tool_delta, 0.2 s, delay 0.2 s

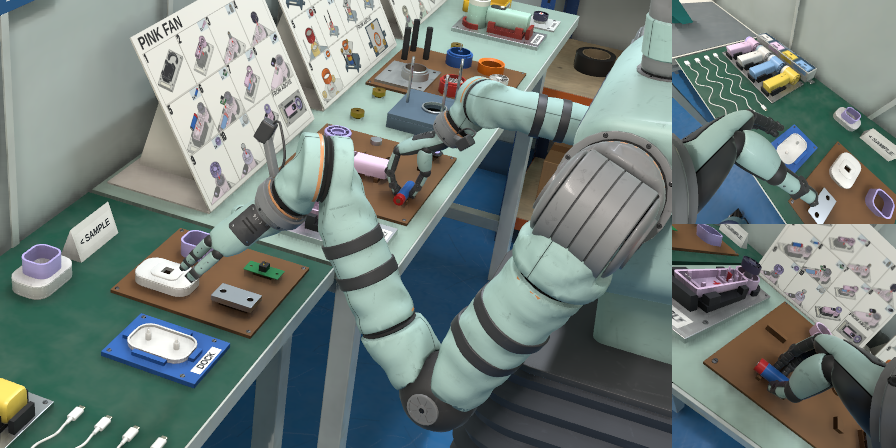R 205 881 1663, -7 99 -16, -93 0 38, 13, tips 13 27 104, 20 52 105, 6 52 106. L -74 722 1180, -26 66 71, 65 -43 63, 81, tips 13 10 103, 18 -89 104, 3 -90 105. Base. Camera 897, 5 50 87, 100 -10 0

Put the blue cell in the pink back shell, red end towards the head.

R513502464499500507487t501513496i499496499m500492497 L500500500 B500500500
